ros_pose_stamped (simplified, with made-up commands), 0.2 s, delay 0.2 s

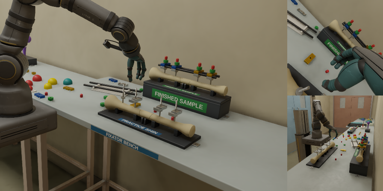R 401 -271 155, 2 4 -100, 100 3 2, 38, tips 13 14 105, 20 64 106, 6 65 105. Base. Camera -409 -929 423, 76 57 -31, 62 -78 7
pose: {position: {x: 0.4008, y: -0.2712, z: 0.1547}, orientation: {x: -0.696, y: -0.717, z: -0.021, w: 0.009}}
gripper: {position: 0.0377}
thumb: {thumb_x: 0.0131, thumb_y: 0.0143, thumb_z: 0.1046}
index: {index_x: 0.0202, index_y: 0.0642, index_z: 0.1057}
middle: {middle_x: 0.0058, middle_y: 0.0651, middle_z: 0.1055}
base: {forward: 0.0000, left: 0.0000, turn_left: 0.000}

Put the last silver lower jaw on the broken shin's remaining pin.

pose: {position: {x: 0.4787, y: -0.1867, z: 0.1391}, orientation: {x: -0.680, y: -0.733, z: -0.018, w: 0.004}}
gripper: {position: 0.0337}
thumb: {thumb_x: 0.0130, thumb_y: 0.0158, thumb_z: 0.1045}
index: {index_x: 0.0202, index_y: 0.0615, index_z: 0.1052}
middle: {middle_x: 0.0058, middle_y: 0.0621, middle_z: 0.1055}
base: {forward: 0.0000, left: -0.0001, turn_left: 0.000}
